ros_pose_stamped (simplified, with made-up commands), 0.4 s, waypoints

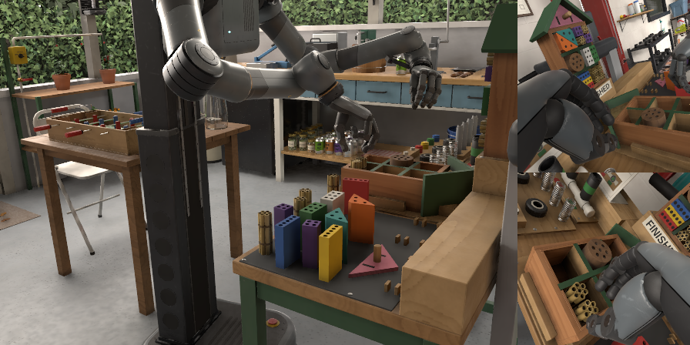R 450 -43 136, 0 1 -100, 95 31 1, 32, tips 17 23 123, 26 71 125, 6 71 124, -13 40 66. L 570 205 210, -7 -53 -84, -52 74 -42, 10, tips 17 -34 123, 25 -60 124, 6 -60 125, -14 -60 121. Base. Camera 702 -1224 441, -38 88 -29, 92 39 -3
right_pose: {position: {x: 0.4501, y: -0.0434, z: 0.1360}, orientation: {x: -0.586, y: -0.811, z: -0.004, w: 0.001}}
right_gripper: {position: 0.0315}
right_thumb: {thumb_x: 0.0168, thumb_y: 0.0227, thumb_z: 0.1232}
right_index: {index_x: 0.0257, index_y: 0.0707, index_z: 0.1250}
right_middle: {middle_x: 0.0056, middle_y: 0.0707, middle_z: 0.1242}
right_ring: {ring_x: -0.0131, ring_y: 0.0401, ring_z: 0.0664}
left_pose: {position: {x: 0.5699, y: 0.2048, z: 0.2101}, orientation: {x: 0.253, y: -0.927, z: 0.256, w: 0.109}}
left_gripper: {position: 0.0098}
left_thumb: {thumb_x: 0.0165, thumb_y: -0.0335, thumb_z: 0.1234}
left_index: {index_x: 0.0247, index_y: -0.0600, index_z: 0.1244}
left_middle: {middle_x: 0.0056, middle_y: -0.0596, middle_z: 0.1246}
left_ring: {ring_x: -0.0138, ring_y: -0.0603, ring_z: 0.1213}
base: {forward: 0.0000, left: 0.0000, turn_left: 0.000}

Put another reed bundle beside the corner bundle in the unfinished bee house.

right_pose: {position: {x: 0.4222, y: -0.1262, z: 0.1308}, orientation: {x: -0.401, y: -0.916, z: -0.005, w: -0.001}}
right_gripper: {position: 0.0319}
right_thumb: {thumb_x: 0.0167, thumb_y: 0.0226, thumb_z: 0.1232}
right_index: {index_x: 0.0253, index_y: 0.0700, index_z: 0.1249}
right_middle: {middle_x: 0.0056, middle_y: 0.0708, middle_z: 0.1242}
right_ring: {ring_x: -0.0131, ring_y: 0.0401, ring_z: 0.0665}
left_pose: {position: {x: 0.5698, y: 0.2037, z: 0.2108}, orientation: {x: 0.253, y: -0.927, z: 0.256, w: 0.108}}
left_gripper: {position: 0.0095}
left_thumb: {thumb_x: 0.0164, thumb_y: -0.0336, thumb_z: 0.1238}
left_index: {index_x: 0.0245, index_y: -0.0596, index_z: 0.1253}
left_middle: {middle_x: 0.0056, middle_y: -0.0604, middle_z: 0.1250}
left_ring: {ring_x: -0.0142, ring_y: -0.0602, ring_z: 0.1213}
